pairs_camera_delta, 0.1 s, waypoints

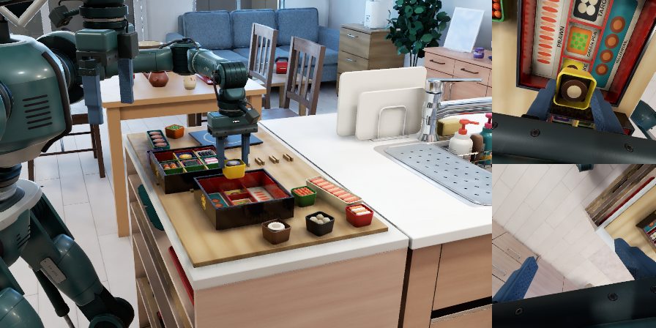R -210 -92 862, 0 93 37, 18 -36 91, 110. L -31 -7 1322, 1 93 36, -94 13 -32, 48. Base. Camera 590, 0 -93 -37

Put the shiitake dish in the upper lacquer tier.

R: position x=+0 y=+0 z=+0 | L: position x=+0 y=+19 z=+7 rotation rx=+0.0 ry=-0.2 rz=-0.1 grip=-15 | base forward=-1 left=+0 turn_left=+0.0
